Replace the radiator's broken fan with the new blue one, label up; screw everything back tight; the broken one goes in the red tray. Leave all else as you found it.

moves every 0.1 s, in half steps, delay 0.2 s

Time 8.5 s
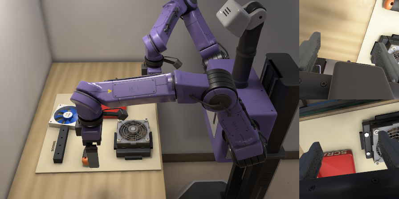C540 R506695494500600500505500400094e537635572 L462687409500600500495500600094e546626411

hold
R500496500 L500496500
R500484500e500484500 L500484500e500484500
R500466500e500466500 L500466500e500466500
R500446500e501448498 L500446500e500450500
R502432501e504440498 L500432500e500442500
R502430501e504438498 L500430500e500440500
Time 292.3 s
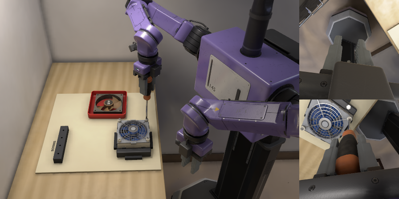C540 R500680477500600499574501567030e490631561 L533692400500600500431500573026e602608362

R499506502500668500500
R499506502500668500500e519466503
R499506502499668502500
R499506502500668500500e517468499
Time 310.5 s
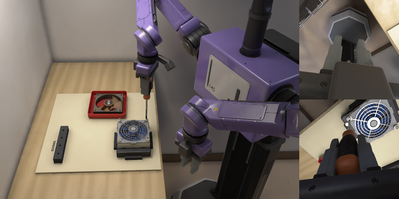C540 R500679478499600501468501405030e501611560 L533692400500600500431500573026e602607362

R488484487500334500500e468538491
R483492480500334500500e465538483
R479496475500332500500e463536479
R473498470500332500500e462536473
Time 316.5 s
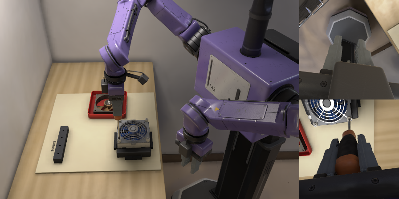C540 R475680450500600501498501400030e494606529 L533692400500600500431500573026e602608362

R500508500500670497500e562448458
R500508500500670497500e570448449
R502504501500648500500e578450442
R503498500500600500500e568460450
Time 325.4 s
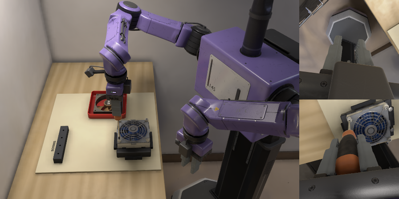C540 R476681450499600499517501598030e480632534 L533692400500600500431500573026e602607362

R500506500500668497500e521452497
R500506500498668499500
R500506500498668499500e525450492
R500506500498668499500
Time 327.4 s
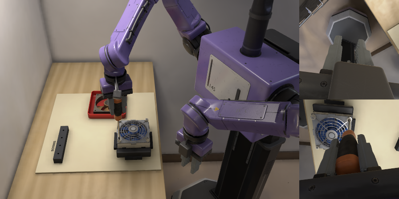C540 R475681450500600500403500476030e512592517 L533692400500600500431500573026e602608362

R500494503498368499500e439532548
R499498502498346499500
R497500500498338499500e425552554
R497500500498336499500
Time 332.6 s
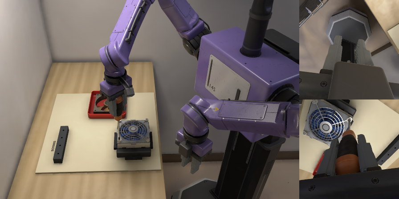C540 R476681450500600500420500441030e508594520 L533692400500600500431500573026e602608362

R502492501501484498500
R500492503500416497500e463518531
R500494503500370497500e441532545
R499498502498346499500
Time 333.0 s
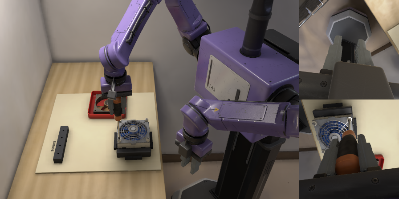C540 R475681449500600500401500483030e514591516 L533692400500600500431500573026e602608362

R497500500497340500500e433548548
R498500499497336500500
R500498500499336502500e438556542
R500498500500336500500
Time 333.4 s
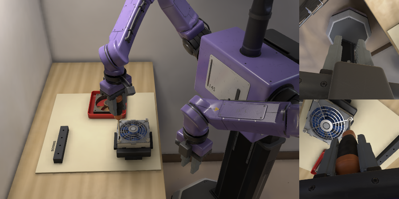C540 R476680450501600501438501422030e505596522 L533692400500600500431500573026e602607362

R499498502500336500500e444560532
R499500502500336500500
R500500500500336500500e452562525
R500500500500336500500
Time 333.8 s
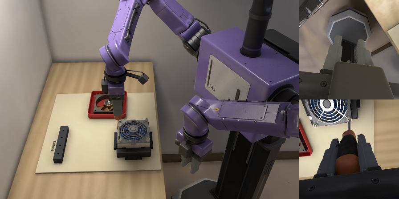C540 R476680450500600501519501402030e496604528 L533692400500600500431500573026e602608362

R500500500500336500500
R500498500498336499500e463558516
R500500500497334500500
R500500500498334499500e467560511
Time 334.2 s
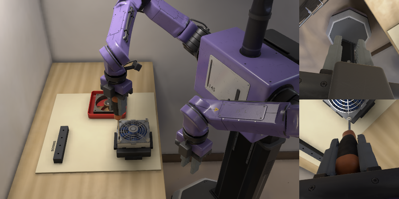C540 R476680450500600501587501451030e489613531 L533692400500600500431500573026e602608362

R500500500499334502500
R500500500499336502500e475558505
R500500500499336502500
R500500500500336500500e479556500
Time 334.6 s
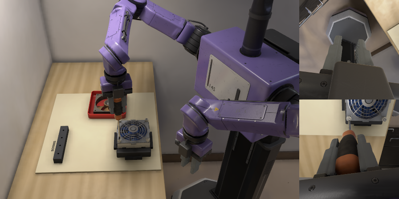C540 R475680450500600500593500536030e484622533 L533692400500600500431500573026e602607362

R500500500500334500500
R500500500500342500500e481556497
R500508500499384502500
R500514500499438502500
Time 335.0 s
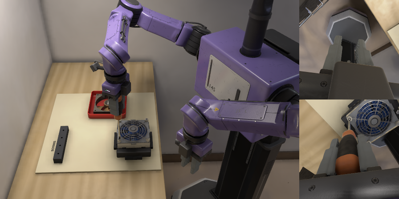C540 R475680450500600499533500594030e481630534 L533692400500600500431500573026e602608362

R500514500500518500500
R500514500500582500500
R498514499501628498500e512464502
R498514499501650498500e514458502
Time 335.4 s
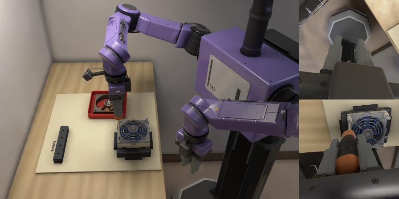C540 R476680450500600499487501599030e479635533 L533691400500600500431500573026e602607362

R498514499501658498500e516458500
R500514500501660498500e517454499
R500514500500660497500e520452498
R500514500500660497500e521452494
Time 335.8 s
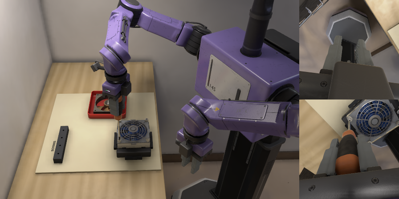C540 R476680450499600499553501585030e481629534 L534692400500600500431500573026e602608362

R500514500500662497500e524450494
R500514500500662497500e525450489
R500514500500662497500e527450489
R500514500500660497500e530448486
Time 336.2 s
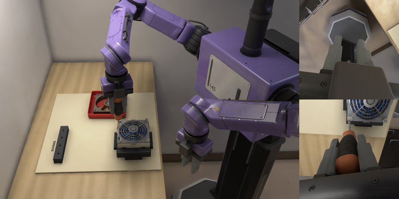C540 R476680450498600499598502519030e484621533 L533692400500600500431500573026e602608362

R500514500500660497500e533448483
R497514500500662497500e535448480
R497514500500662497500e538448477
R499514502500662497500e543448474
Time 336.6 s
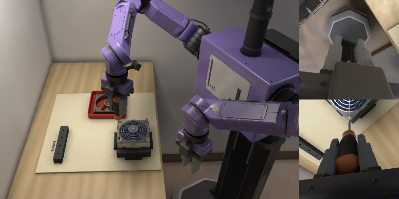C540 R476680450498600500580501440030e489613531 L534692400500600500431500573026e602607362

R499514502500662497500e546446471
R497512500500654497500e547450469
R497510500500616500500e536462476
R499510502500570500500e521478484
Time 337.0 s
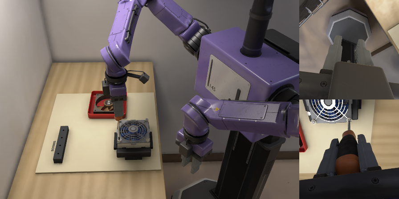C540 R476681450499600501510501400030e495605528 L533692400500600500431500573026e602608362

Re509492492
hold
R497508503
hold
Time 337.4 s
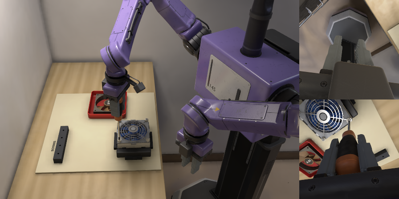C540 R476681449499600500462500408030e500600525 L533692400500600500431500573026e602607362

hold
R499500502
R499494502501496498500
R499492502501458498500
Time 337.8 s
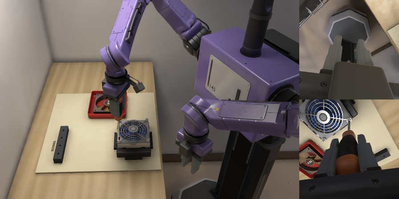C540 R476681450500600500461500408030e500600525 L533692400500600500431500573026e602608362

R499492502501412498500e470528519
R499494502500372500500e457544526
R499498502500354500500
R497498500500346500500e454556527
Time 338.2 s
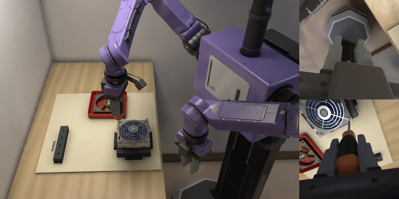C540 R476680450500600501484501401030e499601526 L533692400500600500431500573026e602608362

R497500500500346500500
R500500500500344500500e458558522
R500500500500352500500
R500508500500390500500
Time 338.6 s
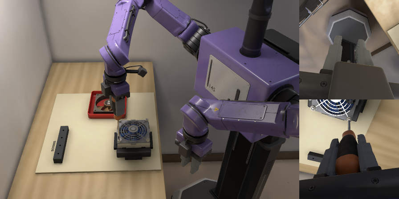C540 R475680450500600501560501420030e492609530 L533692400500600500431500573026e602608362

R499514502500442500500
R500516500500516500500e499502502
R500510500499578502500e512480495
R500508500499622502500e523464491
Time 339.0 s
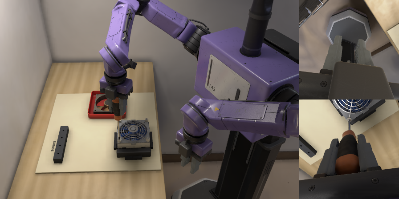C540 R475681450500600501593500464030e487616532 L533692400500600500431500573026e602607362

R498508499500642500500e531454485
R498508499500650500500e537450481
R498508499500652500500e541448477
R500508500500654500500e545448475
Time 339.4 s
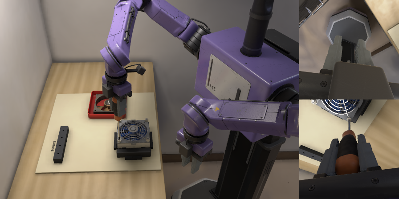C540 R476681450499600500560501420030e490612531 L533692400500600500431500573026e602607362

R499508502500648500500e545450472
R499508502500612500500
R497508500501570498500
hold
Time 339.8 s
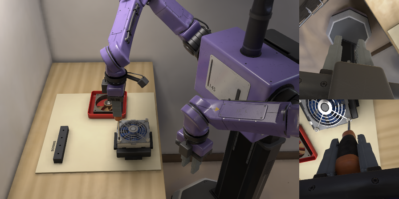C540 R476681450500600500488500401030e496604527 L533692400500600500431500573026e602608362

hold
hold
hold
R499504502500498500500
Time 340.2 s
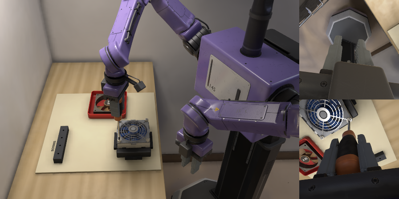C540 R476681449500600501469501405030e499601526 L533692400500600500431500573026e602607362

R499502502500492500500
R499496502500490500500
R499490502500484500500
R500480503500448500500
R502474501502404501500e473528522
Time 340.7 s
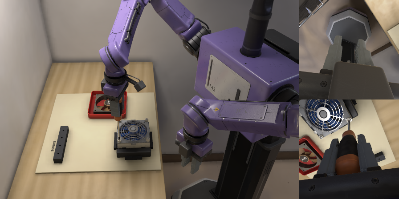C540 R476681449500600500472500404030e499601526 L533692400500600500431500573026e602608362

R504470501500364500500e463542529
R504472501500346500500e457550529
R507480501500338500500e460552526
R512488502500336500500e462552523
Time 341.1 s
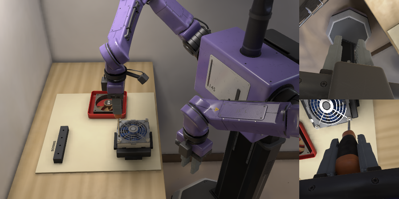C540 R476678450500600501510501401030e496604529 L533692400500600500431500573026e602607362

R520494501500334500500e463554519
R526498501500334500500e467552517
R530498502500334500500e470552514
R534500503500336500500e473550511
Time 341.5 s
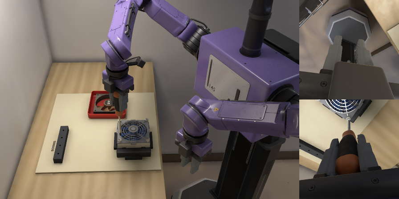C540 R477675450499600500582501443030e490612532 L533692400500600500431500573026e602608362

R537500503500336500500e474550509
R541500504500336500500e475550505
R544500503500334500500e476550503
R544500503500334500500e477550499
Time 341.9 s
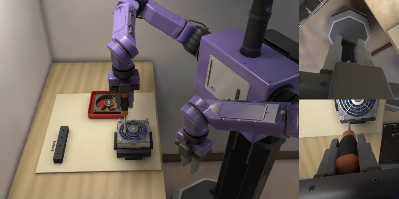C540 R482675450499600500597501526030e485620534 L533692400500600500431500573026e602608362

R544500503500334500500e480548496
R544500503500334500500e481550492
R543500502500336500500e482550490
R543500502500336500500e482552487
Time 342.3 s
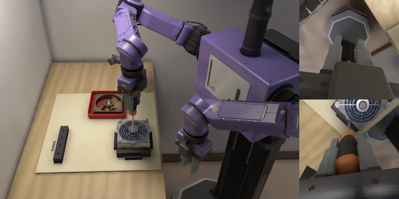C540 R489675451500600499542501591030e482627534 L533692400500600500431500573026e602607362

R540498502500336500500e483552483
R537498503500334500500e486550480
R533500502501334498500e485556477
R529500503501334498500e488556474
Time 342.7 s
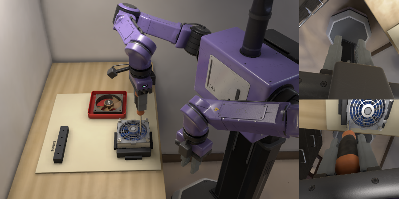C540 R495675451500600499457500590030e479635532 L533692400500600500431500573026e602608362

R524500502500334500500e489560473
R519500503500334500500e492558472
R513500500500334500500e494550476
R507500501500344500500e496542483
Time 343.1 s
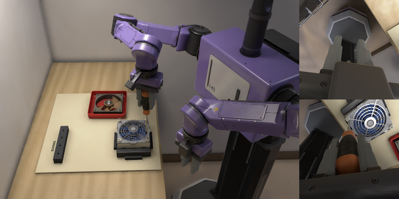C540 R500675451501600500403500525030e477643528 L533692400500600500431500573026e602608362

R503500500500384500500
hold
hold
hold
